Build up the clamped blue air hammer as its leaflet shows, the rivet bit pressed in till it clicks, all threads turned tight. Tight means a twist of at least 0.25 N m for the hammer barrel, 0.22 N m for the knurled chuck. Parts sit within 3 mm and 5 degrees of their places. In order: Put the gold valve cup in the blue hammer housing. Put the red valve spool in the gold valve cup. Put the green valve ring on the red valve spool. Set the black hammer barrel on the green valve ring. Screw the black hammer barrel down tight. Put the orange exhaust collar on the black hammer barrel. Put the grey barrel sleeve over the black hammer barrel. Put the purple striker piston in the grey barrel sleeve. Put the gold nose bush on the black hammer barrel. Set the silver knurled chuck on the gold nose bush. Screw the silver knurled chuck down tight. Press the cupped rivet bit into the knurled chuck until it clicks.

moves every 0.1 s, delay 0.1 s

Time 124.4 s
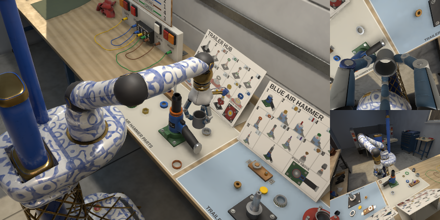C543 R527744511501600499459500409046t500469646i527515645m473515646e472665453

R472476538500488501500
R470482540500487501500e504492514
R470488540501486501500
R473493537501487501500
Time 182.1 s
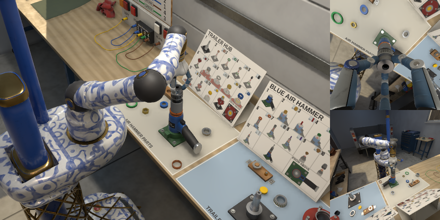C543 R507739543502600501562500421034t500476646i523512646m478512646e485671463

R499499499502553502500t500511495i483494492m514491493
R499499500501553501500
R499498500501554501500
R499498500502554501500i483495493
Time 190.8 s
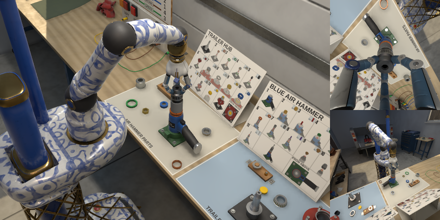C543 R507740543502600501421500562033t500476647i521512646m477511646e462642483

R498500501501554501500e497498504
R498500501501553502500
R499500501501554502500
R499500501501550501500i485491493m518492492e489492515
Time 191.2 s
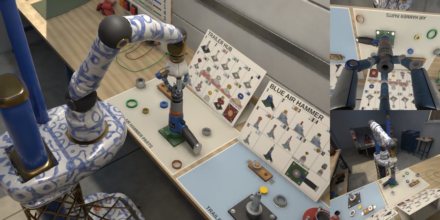C543 R507740542501600502492499600033t500476646i521512646m477512646e459639487

R499499501501531500500
hold
hold
hold
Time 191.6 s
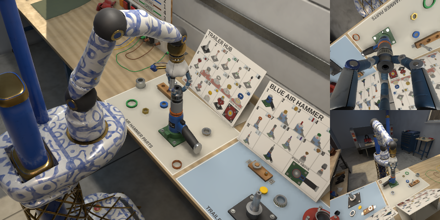C543 R507740543502600502540498592033t500476646i521512646m477512646e456637491

Rt500507497i492495497m509496496
Rt500499500i499500500m501500500
Ri501500500m499500500
R499500500500495500500t500499500i501501500m499501500
R499500500500476500500t500499500i502501500m499501500
R500500500499456499500t500498500i503501500m499502500
R500500500499448499500t500493500i504502500m497503500e514510481
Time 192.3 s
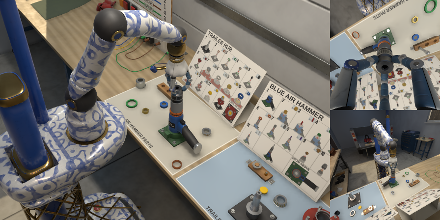C543 R507740543502600502524498597038t500474647i523513646m474513647e457638490

R500500500499447499500t500493499i504502500m497504499
R501500500499447499500m498502499
R500500500499447499500t500499500e517515480
R500500500499447498500i501501500m501500500
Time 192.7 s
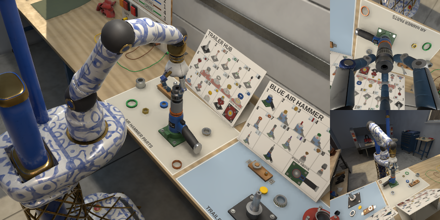C543 R507740543501600502456499590048t500468646i527515646m472516647e463643482

R500500500499447498500e517519480
R500500500498447499500
R500500500498447499500
R500500500499447499500
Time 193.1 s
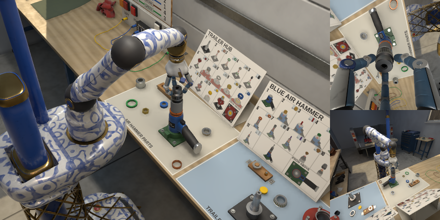C543 R507740543501600502402501518049t500468647i528516646m472516646e471651473

R500500500499447498500e517524484
R500500500499447498500
R500500500499447499500
R500500500499447499500
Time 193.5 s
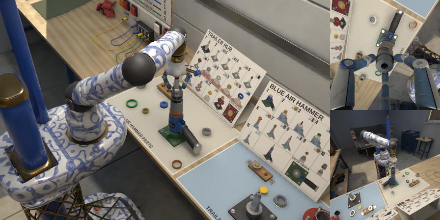C543 R507740543502600502420502440048t500468647i528516646m473516646e478661466

R500500500499447499500e515524492
R500500500499447499500
R500500500499447498500t500503500i498499500m502499500
R499500500498447498500t500508500i493496500m506496500e512523496
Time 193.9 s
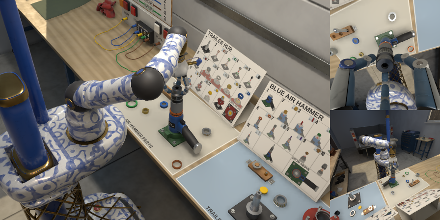C543 R507740543501600502489502401048t500468647i528516646m473516646e485671463

R499500500498450499500t500507500i495497500m505497500
R501500500499470499500t500506498i491495497m508495497
R500500500500490500500t500513494i482489491m517490492
R499500500t500520490i475485485m524486486
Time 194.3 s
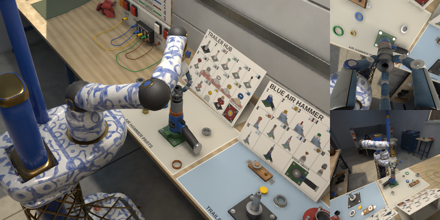C543 R507740543502600502553501415037t500474647i523514646m478513646e489679462

R499500500500500500500t500516493i479487489m519489490
R499499500t500514494i481488490m517490491
hold
R499499500500504500500t500517492i477486487m521487488
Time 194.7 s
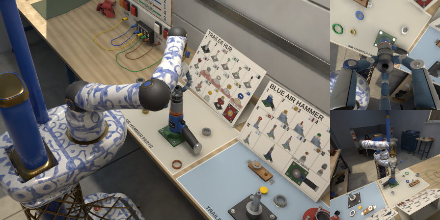C543 R507740543501600502554501416034t500475645i522513645m480512645e489679462

R499499500500523501500t500520491i474484485m523486486
R499499500501542501500t500521490i473484484m524485485e492484502
R499499500501551501500
R499499500501553501500
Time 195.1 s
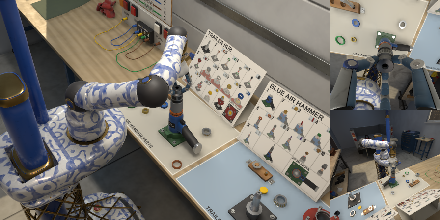C543 R507740543501600501533501406033t500475645i522513645m480512645e487675462

R500499500501553501500
R500499500502552501500e488480505
R499499500502552501500
R499499500502553502500
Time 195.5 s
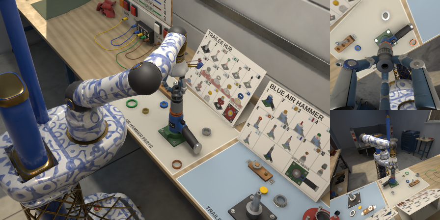C543 R507740543502600501446502416033t500475645i522513645m480512645e481665465

R499499500501553502500
R499499500501552501500e485479512
R499499500501552501500
R499499499502550501500
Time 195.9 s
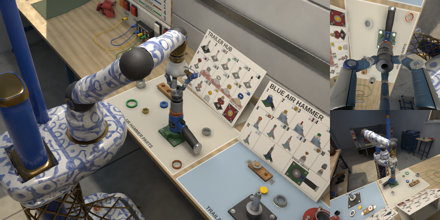C543 R507740543502600501402502481033t500475645i521512645m479511645e475655470

R499499499502540501500
R499499499501530501500
R499499500501526501500i476484486m526487485
R499499499501525501500
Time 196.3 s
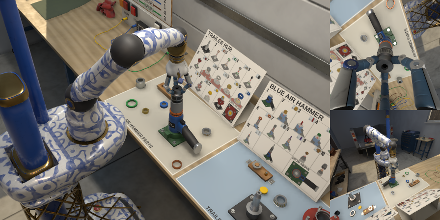C543 R507740543502600502409501542033t500475645i522511645m480512645e469648475

R498499498501525501500i472488485m522482486
R499499499500524500500i471490485m521479485e493493507
R499499500500518500500i472493485m520476484
R499499499501512501500i471495486m519475484
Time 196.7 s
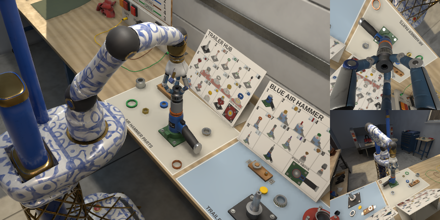C543 R507740543502600502428500569033t500475645i523507645m483517645e466645479

R499499499501509501500t500522489i470497486m518474484
R499500500500498500500i470499486m517472484
Ri469500486m516470483
hold
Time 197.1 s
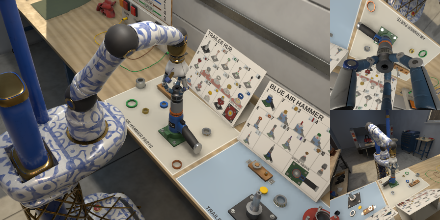C543 R507740543502600502437500578033t500475645i523505644m483518645e465644480

Ri469500486m517470482
R500499500i469501486m517469482
R500499500500500500500t500516493i478496490m517479487
R500499500500495499500t500505498i493500498m505494497
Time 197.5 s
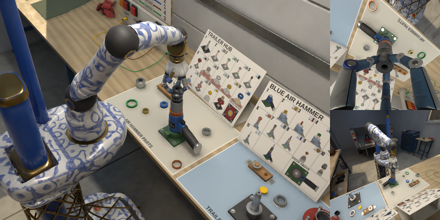C543 R507740543501600502435500576032t500475645i522507644m481515645e465644479

R500499500500491499500t500499500i501500500m501502500
R500500500500491500500t500499500i501500500m500502500
R500500501499492500500t500498500i502500500m500502500
R500499500499494500500t500498500i502500500m500502500
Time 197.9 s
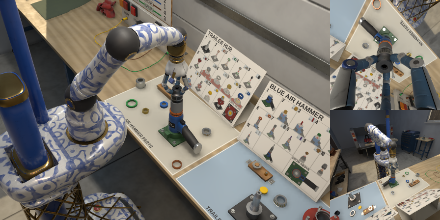C543 R507740543502600502426500567037t500473646i524508645m479517646e466645478

R500498500500490500500t500494500i505504500m494503500
R500494500500473499500t500493501i505507501m493501501
R500491499499457499500t500495500i504508501m493500500e512515482
R500490499498450499500t500498500i502506501m495499500e515519481
